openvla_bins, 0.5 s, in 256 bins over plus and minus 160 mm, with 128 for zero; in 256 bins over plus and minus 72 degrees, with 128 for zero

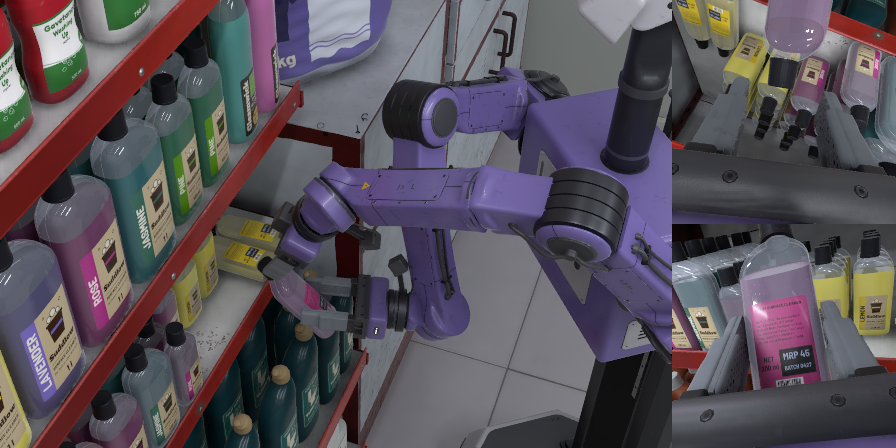R -41 122 1573, -99 -10 0, 7 -69 72, 58. L -81 45 1482, -40 39 83, -33 79 -53, 56. Camera 1305, -1 -73 -69

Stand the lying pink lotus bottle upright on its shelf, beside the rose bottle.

128 128 128 128 128 128 133 121 135 143 128 128 128 152
